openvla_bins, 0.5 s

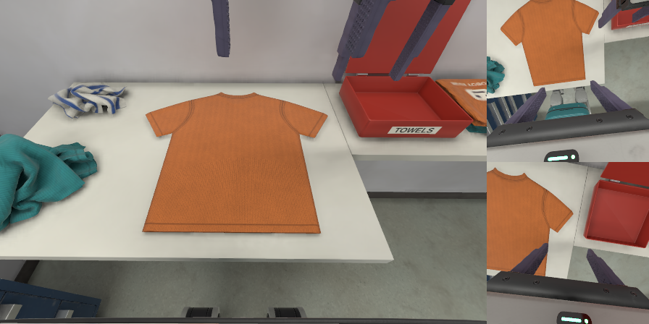R 232 -168 394, 0 63 78, 100 0 0, 99. L 44 -114 195, -1 62 79, 100 0 0, 114. Base. Head 0 52. Camera 1172, 0 -62 -78

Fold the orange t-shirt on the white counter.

118 121 172 128 128 128 105 154 188 172 129 128 128 68 128 128 128 128 128
